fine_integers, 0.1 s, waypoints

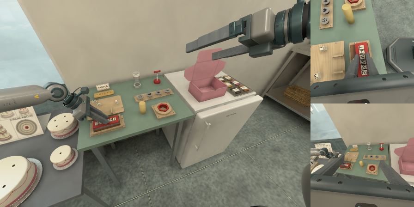R 493 -239 433, 73 47 -50, 32 -88 -35, 128. L 611 167 63, 9 -51 -86, -98 -17 -1, 25. Base. Camera 131 -16 574, 73 -13 -67, -18 -98 0
49268,-23884,43286,-23629,-1770,-12099,12800,61075,16724,6290,20975,-17607,5867,2486,0,0,0

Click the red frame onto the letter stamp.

49494,-23861,43268,-23642,-1761,-12083,12800,60931,16676,4072,21010,-17756,5649,2485,-46,-11,-1
